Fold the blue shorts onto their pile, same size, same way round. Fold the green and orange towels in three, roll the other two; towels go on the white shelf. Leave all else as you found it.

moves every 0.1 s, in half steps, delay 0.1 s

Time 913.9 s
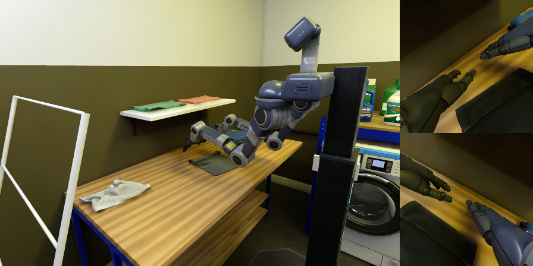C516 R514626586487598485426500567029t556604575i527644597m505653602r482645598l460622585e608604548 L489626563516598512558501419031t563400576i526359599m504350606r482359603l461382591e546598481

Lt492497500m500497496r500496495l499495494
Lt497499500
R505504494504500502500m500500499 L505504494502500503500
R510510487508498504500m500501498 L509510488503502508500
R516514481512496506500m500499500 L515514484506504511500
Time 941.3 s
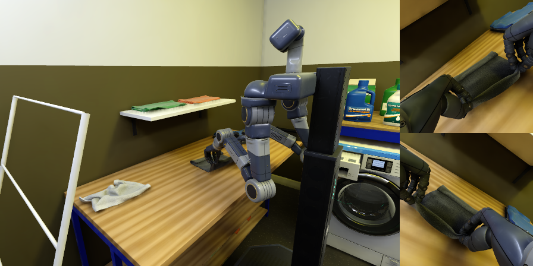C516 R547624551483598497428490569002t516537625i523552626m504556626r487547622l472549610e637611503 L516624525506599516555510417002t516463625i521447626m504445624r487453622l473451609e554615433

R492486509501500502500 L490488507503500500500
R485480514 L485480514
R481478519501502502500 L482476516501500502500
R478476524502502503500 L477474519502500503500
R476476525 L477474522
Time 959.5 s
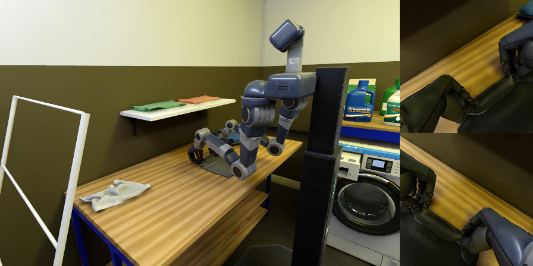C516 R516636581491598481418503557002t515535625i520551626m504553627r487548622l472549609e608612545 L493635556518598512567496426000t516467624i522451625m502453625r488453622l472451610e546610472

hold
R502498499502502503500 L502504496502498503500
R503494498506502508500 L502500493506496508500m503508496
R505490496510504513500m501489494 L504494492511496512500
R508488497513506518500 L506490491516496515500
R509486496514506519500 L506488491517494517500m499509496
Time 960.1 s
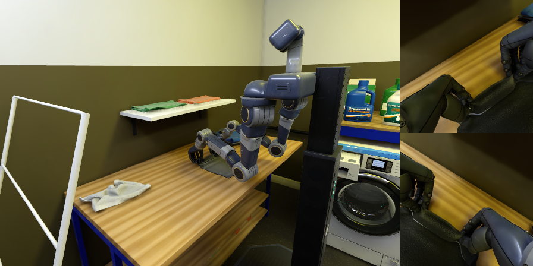C516 R516634581483598486419495559002t515536625i520551626m505554627r487548622l472549609e612614539 L493634555512598518569505428000t516466624i522451625m506452625r488453622l472451610e548613466

R508486494515504521500 L507486490519494519500
R510486493514504522500m499488494 L507488490519494519500
R511488492514506522500 L510488490519494519500
R511490492515506521500 L510490490519496519500
R513490490514506519500 L512492489517496517500
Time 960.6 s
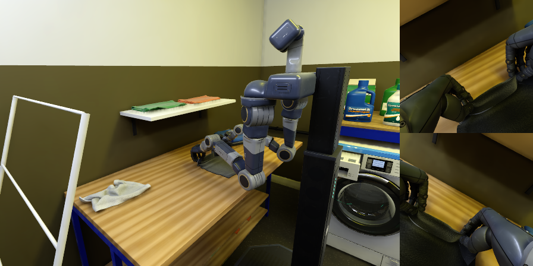C516 R518631580464593501426471560001t515536625i520551626m503553627r487547622l472549609e621616526 L494631554494593535570529435000t516465624i522450626m505452626r488453622l472451610e552615451

R510494490511504514500 L510494490514496512500
R507496492507502510500 L507496492509498508500
R503498498505502506500 L505498496505498504500
hold
R502500499500500500500
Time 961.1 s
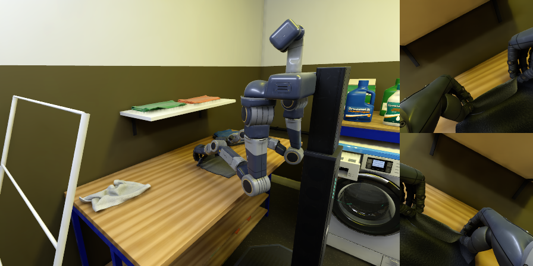C516 R519629579454588509431458559001t515537625i521552626m502553627r487547622l472549609e625615520 L496630553485589544568541440000t516465624i522450626m505452626r488453622l472451610e553616445

hold
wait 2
L500498497
L498498497
hold
hold
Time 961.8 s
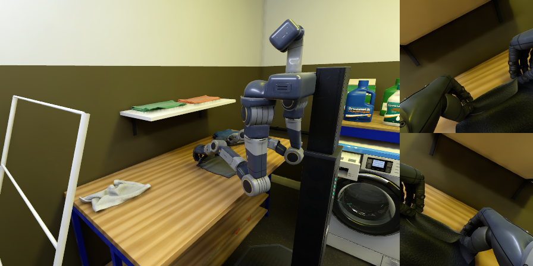C516 R519630579454589509431459559001t515537625i521552626m502553627r487547622l472549609e625615520 L495630552486589544568541440000t516465624i522450626m505452626r488453622l472451610e553616445

hold
R505500496502500503500 L504500495502500503500
R510500493505502506500 L508500491505498506500
R514500489507502510500 L512500486509496508500
R516500488508502511500 L514502485511496512500
R518504487510504513500 L516504485511498512500
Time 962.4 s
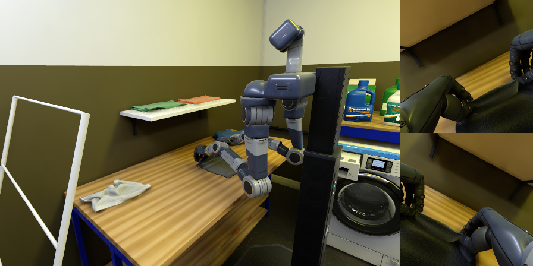C516 R521630577450586513434453558001t515537625i521552626m502553627r487547622l472549609e629614513 L497630551480585548567547443000t516465624i522450626m505452626r488453622l472451610e553615438

R518506487511504514500 L516506485513498510500
R516506485509504516500 L515506484513496510500
R518506487508504514500 L515508484511496512500
R516508488508504511500 L514508485510496510500
R514508489507504510500 L513508488509498508500
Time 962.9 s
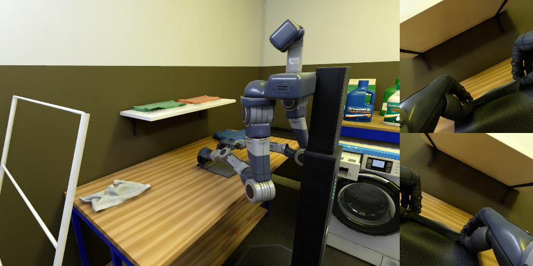C516 R525631574440577522443440556001t515537625i521552626m502553627r487547622l472549609e635611505 L501631547470577556563560451000t516465624i523450626m505451626r488453622l472451610e553614429

R511508492506502508500 L510506490508498507500
R510506493504500505500 L507506492505498506500
R505502496502500503500 L505502496502498503500
hold
hold
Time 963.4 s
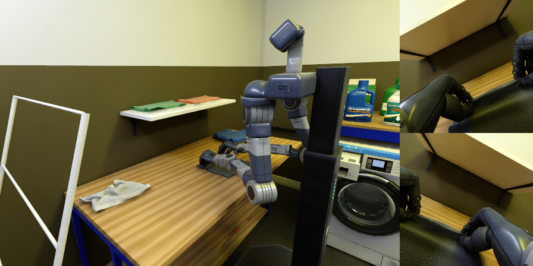C516 R527633573436573526447434554000t515537624i521552626m502553627r487547622l472549609e639611505 L503633546466573560561565455000t516465624i523450626m505451626r488453622l472451610e553613426

hold
R503498498498500497500t503526489i499485494m502492495r500502501l499502500 L502498496498500497500t502476490i497515493m500507495r499497500l500497500
R505496494494498492500t501509496i500500499m502504498r499513502l498513501 L505496496492502493500t501492497i498499499m499493499r500492500l498489501
R506494491490498487500t500488499i500517500m501516499r499523501l499524501 L506492495488504491500t500511501i500482501m500481501r498473502l498476501
R507490492488496484500t499481500i500521500m501520500r500523500l501525500 L508490494486504488500t500518501i500478500m501480500r499474500l500477500
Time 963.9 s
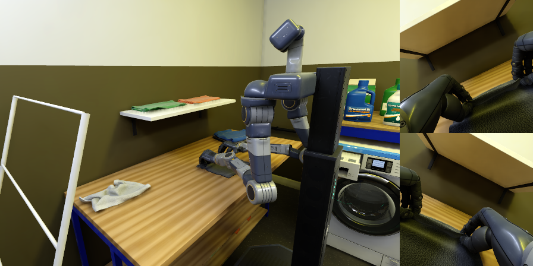C516 R527632572440577522443440556007t515536623i521557626m504560626r486560623l470562611e637610502 L504632545470577556563560451007t515464623i521444626m504442626r487442623l470439611e553613427

R508488491489494481500t500478500i500522498m500516499r501513499 L512490493484504485500t500520501i500479498m501485498r501483499
R509488488487494480500t500489500i500511499m500508499r501508499 L512488493483506483500t500510501i500489499m500489499r501494499l502492498
R508488491486496481500t500497500i500503499l501502499 L511488494483506483500t500503500i500496500m500494500
R506488495486494481500i500499500 L506488495483506483500r500499500
R502486499486494481500 L502486499483506483500i500501500
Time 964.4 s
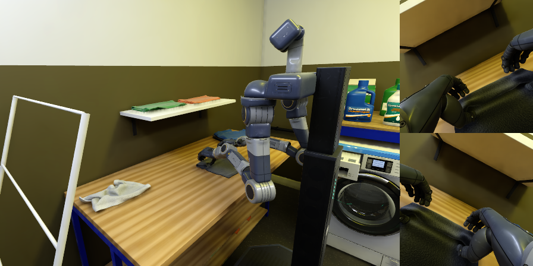C516 R530630569455589508431459559044t515517624i521576625m504576625r487576622l473578609e633612505 L506630543485589544569541440043t515482624i521424625m504424626r487424622l472422609e553614431

R497484502486494481500 L500484503483506483500
R495482504487494480500 L496482505483506483500
R494482505487496480500 L495482506481506484500
R492486506486496481500 L493486508482506486500
R490492507487494482500 L490492507484504485500
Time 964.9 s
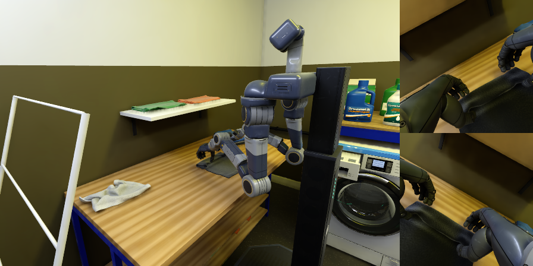C516 R529626570472596495422481560043t515517624i521576625m504576625r487577622l473578609e624615522 L505626544502596528569519431043t515482624i521424625m504424626r487424622l472422609e553616447

R489496508489496486500 L489496508488504487500
R487500512490498487500 L488498511490504490500
R484500512493496490500 L485502514491502492500
R484500512496496491500 L485502514492502493500e497492547
R488502511497498492500e484494539 L486502511494502495500
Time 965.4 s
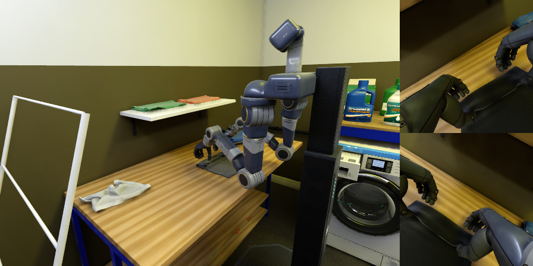C516 R525626573484598486419495558043t515517624i521576625m504576625r487577622l473578609e616615535 L502626547512598518568505427043t515482624i521424625m504424626r487424622l472422609e551614461

R492502509496500495500 L490500507
L494500502499500498500
R499498498
hold
hold
R498502501499498498500 L498502501497500500500
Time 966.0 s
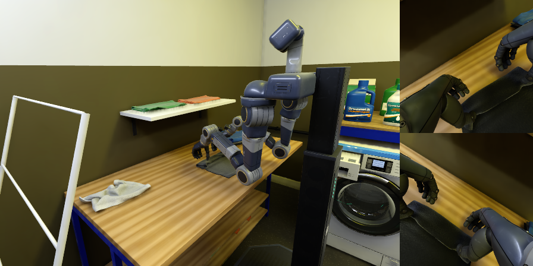C516 R524627575486598484419498558043t515517624i521576625m504576625r487577622l473578609e614614539 L500627549514598516568502427043t515482624i521424625m504424626r487424622l472422609e550613464

R497506502496498495500 L495504504495500496500
R495508504495498494500 L494508505494502495500
R494512505494498492500 L492512506492502493500
R496514505494498492500 L494514505494502492500
R497514502495498494500 L497514502495502494500
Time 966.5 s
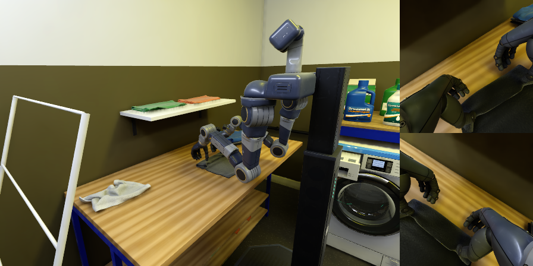C516 R523629576492598480418505556043t515517624i521576625m504576625r487577622l473578609e612613543 L499629550519598510567495426043t515482624i521424625m504424626r487424622l472422609e549611469

R500514500496500495500 L499516498495502496500
R502516499499500496500 L500516497
R500516497 L502516499499500498500
R500516497499500498500 L502516499498500497500
R502514499 L499512498
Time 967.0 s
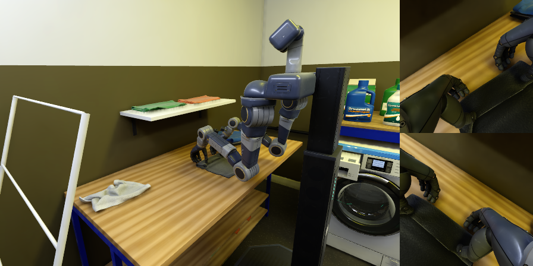C516 R522634576496597478418510556043t515517624i521576625m504576625r487577622l473578609e611613544 L499634550523597506566490426043t515482624i521424625m504424626r487424622l472422609e548611470

R500508500 L500508500
R502504499 L502506499
hold
hold
Lm499499500
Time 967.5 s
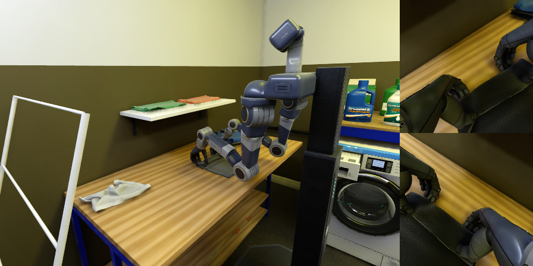C516 R522636576496597477418510556043t515518624i521576625m504576625r487577622l473578609e611613543 L498635550523597506566489426043t515482624i521424625m504425625r487424622l472422609e548611470

Rt500504500i500497500m500496500r500495500l500496500 Lt500496500i500504500m499504500r500504500l500506500
Ri500496500r500494500l500495500 Lt500495500i500505500m500505500r500505500
Rt500504500m500495500r500494500l500495500 Li500505500m500505500r500505500l500506500
Rt500504500i500496500m500496500r500494500l500495500 Lt500496500i500505500m500505500r500505500l501506500
Rm500496500r500494500l500495500 Lt500496500i500505500m500505500r500505500l501506500
Rt499504500i500497500m500495500r500494500l500495500 Lt500495500i500505500m500505500r500505500l500505500
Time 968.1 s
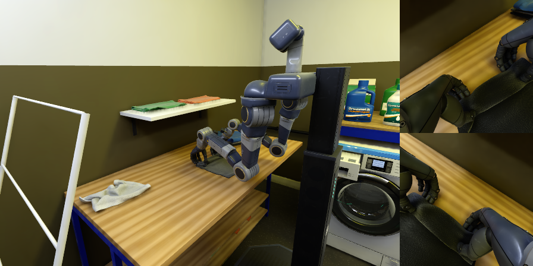C516 R523636576497597477418510556032t516522624i521570625m504569625r487567622l473570609e611613543 L498636550523597506566489426031t515478625i521432625m504432625r487432622l473432609e548611470

Rt499504500i500497500m500495500r500494500l500495500 Lt500495500i500505500m500505500r500505500l500504500
Rt500505500i500497500m500495500r500494500l500495500 Lt500494500i500505500m500505500r500505500l500504500
Rt500505500i500497501m500495500r500494500l500495500 Lt499494500i500505500m500505500r500505500l500504500
Rt500506500i500497501m500495500r500494500l500495500 Lt499493500i500505500m500505500r500505500l500504500
Rt500506500i500495500m500495500r500494499l500495500 Lt499493499i500506500m500505500r500505500l500504500
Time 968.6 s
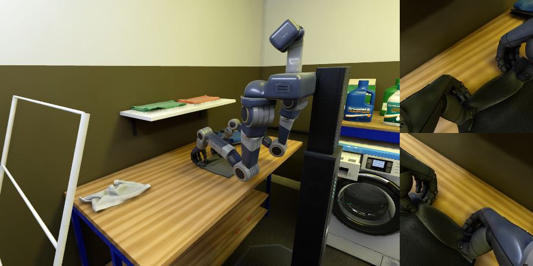C516 R522635576496597477418510556023t516526625i521566626m504562626r487557622l472562609e611613543 L498635550523597506566489426019t515473625i521439626m504440625r487440622l472438609e548611470

Rt499506500i500493500m500494500r500494499l500495500 Lt500492499i500506500m500505500r500505500l500504500
Rt499506500i500494500m500494500r500494500l500495500 Lt500496499i500507500m500506500r500505500l500504500
Rt499507500i500494500m500494500r500495500l500495500 Li500507499m500506499r500505500l500504500
Rt499507499i500493499m500493499r500495500l500495500 Li500508498m500506499r500505500l500504500
Rt499504499i500493499m500493499l500495500 Li500508498m500506499r500506500l500505500
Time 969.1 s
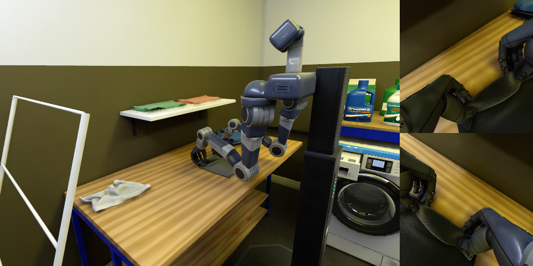C516 R522635576496597477418510556010t516531626i521557626m504555627r487549622l472554609e611613543 L498635550523597506566489426012t516473625i521446626m504447626r487448622l472445609e548611470

Ri500493500m500492499l500495500 Lt499496499i500503499m500506499r500505500l500505500
Ri500493499m500492499 Lt500490498i499504499m501502499l501505500
Ri500492498m500497498 Lt501478494i499510496m501504497
Rt500513497i500494498m501495497 Lt502468489i498515494m501507496
Rt501524493i499490496m501492496 Lt502466487i498516492m501509495
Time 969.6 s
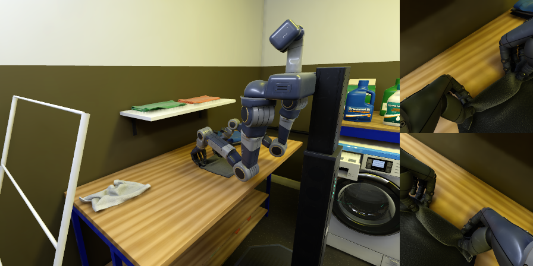C516 R522635576496597477418510556008t516529626i521552626m503551626r487547622l472549609e611613543 L498635550523597506566489426007t516470625i521448626m504449626r487452622l473451609e548611470

Rt502534487i498485493m501489495
Rt503535485i498483492m501489494 Li498517493
Rt503534486 Lm500510495
hold
Lt501467487i494516493m500511495
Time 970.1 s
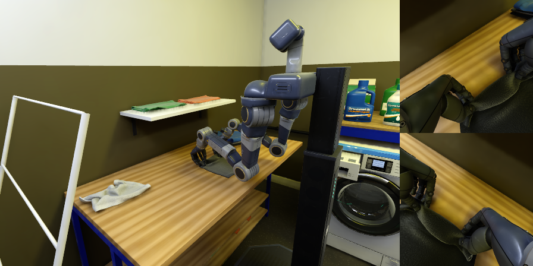C516 R522635576496597477418510556004t516533625i521552626m502551626r487547622l472549609e611613543 L498635550523597506566489426005t518469625i525450626m505449626r487452622l473451609e548611470

Rm503489495
Li495517492
Rm502488494 Lm499511495
Li497518492
Rt503534486
